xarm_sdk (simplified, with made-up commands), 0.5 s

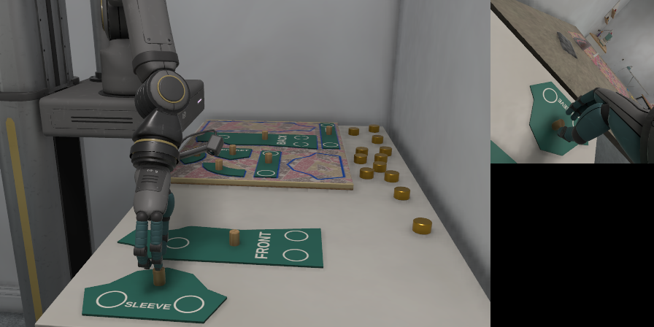R 237 -466 46, 0 0 -100, 1 -100 0, 24, tips 13 21 105, 18 58 106, 3 57 105. Base. Camera 423 -1047 365, -11 94 -31, 99 12 0
arm.set_servo_cartesian([237.3, -466.1, 45.9, -179.7, 0.2, 0.5])
arm.set_gripper_position(252)
arm.move_thumb(12.7, 21.2, 104.8)
arm.move_index(17.9, 58.0, 105.9)
arm.move_middle(3.4, 57.3, 105.3)
base.move(0.0, 0.0, 0.0)

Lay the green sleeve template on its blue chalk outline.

arm.set_servo_cartesian([237.7, -466.6, 44.0, -179.9, 0.2, 0.4])
arm.set_gripper_position(253)
arm.move_thumb(12.8, 20.9, 104.9)
base.move(-0.1, 0.0, 0.0)
